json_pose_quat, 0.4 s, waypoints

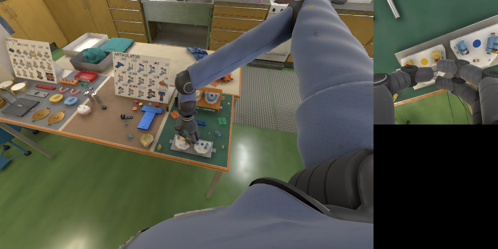R 551 -185 66, 0 2 -100, -84 -54 -1, 3, tips 0 -15 159, 15 11 161, -15 10 161. Base. Head -20 52. Camera 127 -32 774, 58 -21 -79, -34 -94 0
{"arm": {"position": [0.551, -0.185, 0.066], "rotation": [0.006, -0.878, 0.479, 0.005], "gripper": 0.003, "thumb": [0.000, -0.015, 0.159], "index": [0.015, 0.011, 0.161], "middle": [-0.015, 0.010, 0.161]}, "base": [0.000, 0.000, 0.000], "head": [-0.349, 0.907]}

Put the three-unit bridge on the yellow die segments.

{"arm": {"position": [0.546, -0.186, 0.053], "rotation": [0.002, -0.896, 0.444, 0.005], "gripper": 0.000, "thumb": [0.000, -0.012, 0.157], "index": [0.015, 0.007, 0.159], "middle": [-0.015, 0.007, 0.159]}}
